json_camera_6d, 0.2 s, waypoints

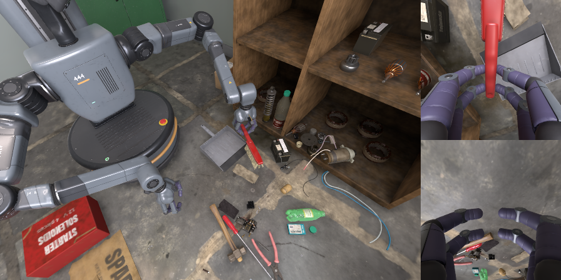R -163 296 940, 26 58 77, -1 -80 60, 26, tips 22 -23 156, 22 23 156, -22 23 156, -22 -23 156. L 193 -59 1109, 9 61 79, -96 25 -9, 15, tips 22 16 175, 22 -18 175, -22 -18 175, -22 16 175. Camera 1019, -9 -60 -80
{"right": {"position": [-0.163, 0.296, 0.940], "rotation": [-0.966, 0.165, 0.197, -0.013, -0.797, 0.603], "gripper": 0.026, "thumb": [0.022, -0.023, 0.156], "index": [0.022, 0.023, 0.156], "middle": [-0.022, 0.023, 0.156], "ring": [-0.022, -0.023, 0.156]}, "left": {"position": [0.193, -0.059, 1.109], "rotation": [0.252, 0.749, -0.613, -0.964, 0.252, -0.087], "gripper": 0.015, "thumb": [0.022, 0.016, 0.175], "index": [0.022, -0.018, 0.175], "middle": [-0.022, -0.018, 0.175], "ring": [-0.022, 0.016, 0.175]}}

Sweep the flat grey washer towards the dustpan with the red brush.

{"right": {"position": [-0.163, 0.296, 0.939], "rotation": [-0.966, 0.165, 0.197, -0.013, -0.797, 0.604], "gripper": 0.027, "thumb": [0.022, -0.023, 0.156], "index": [0.022, 0.022, 0.156], "middle": [-0.022, 0.023, 0.156], "ring": [-0.022, -0.022, 0.156]}, "left": {"position": [0.200, -0.050, 1.103], "rotation": [0.249, 0.743, -0.621, -0.963, 0.256, -0.081], "gripper": 0.000, "thumb": [0.022, -0.015, 0.158], "index": [0.022, 0.028, 0.146], "middle": [-0.022, 0.027, 0.148], "ring": [-0.022, -0.027, 0.148]}}
